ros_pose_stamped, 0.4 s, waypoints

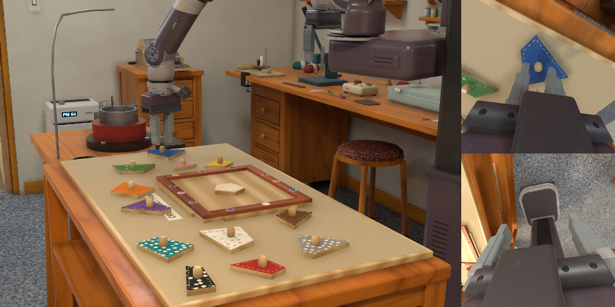R 349 -27 1103, 0 0 -100, 0 -100 0, 94. L 514 398 898, 0 1 -100, -1 -100 -1, 28. Base. Camera -833 1272 1281, 75 -61 -26, -63 -77 0
right_pose: {position: {x: 0.3490, y: -0.0265, z: 1.1031}, orientation: {x: 1.000, y: 0.000, z: -0.001, w: 0.001}}
right_gripper: {position: 0.0940}
left_pose: {position: {x: 0.5136, y: 0.3978, z: 0.8981}, orientation: {x: -1.000, y: 0.005, z: 0.002, w: 0.003}}
left_gripper: {position: 0.0279}
base: {forward: 0.0000, left: 0.0000, turn_left: 0.000}

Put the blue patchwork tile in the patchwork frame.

right_pose: {position: {x: 0.3491, y: -0.0265, z: 1.1030}, orientation: {x: 1.000, y: 0.000, z: 0.000, w: 0.000}}
left_pose: {position: {x: 0.5142, y: 0.3982, z: 0.8780}, orientation: {x: -1.000, y: 0.005, z: 0.002, w: 0.003}}
base: {forward: 0.0000, left: 0.0001, turn_left: -0.001}
